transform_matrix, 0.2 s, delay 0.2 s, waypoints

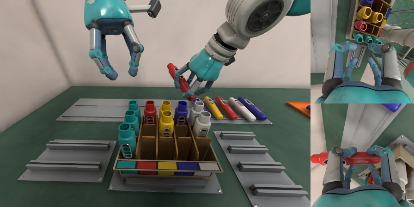R 486 -98 146, 37 30 -88, -91 32 -27, 35, tips 0 -25 122, 24 0 122, 0 23 122, -26 0 122. L 399 70 230, -22 -15 -96, -45 -86 23, 40, tips 0 27 123, 26 0 123, 0 -27 123, -27 0 123. Base. Head 0 34. Camera 166 1 305, 83 0 -56, 0 -100 0
right matrix: -0.196 -0.909 0.367 0.486 -0.900 0.315 0.301 -0.098 -0.389 -0.272 -0.880 0.146; gripper: 0.035; thumb: 0.000 -0.025 0.122; index: 0.024 0.000 0.122; middle: 0.000 0.023 0.122; ring: -0.026 0.000 0.122
left matrix: 0.865 -0.449 -0.222 0.399 -0.485 -0.862 -0.145 0.070 -0.126 0.233 -0.964 0.230; gripper: 0.040; thumb: 0.000 0.027 0.123; index: 0.026 0.000 0.123; middle: 0.000 -0.027 0.123; ring: -0.027 0.000 0.123
base: 0.000 0.000 0.000
head: 0.001 0.590

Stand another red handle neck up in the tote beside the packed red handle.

right matrix: 0.120 -0.883 0.453 0.461 -0.862 0.133 0.488 -0.073 -0.492 -0.449 -0.746 0.191; gripper: 0.020; thumb: 0.000 -0.009 0.115; index: 0.002 0.000 0.111; middle: 0.000 0.000 0.111; ring: -0.003 0.000 0.112
left matrix: 0.910 0.029 -0.413 0.489 -0.166 -0.889 -0.427 0.040 -0.379 0.457 -0.804 0.280; gripper: 0.041; index: 0.027 0.000 0.123; ring: -0.028 0.000 0.123
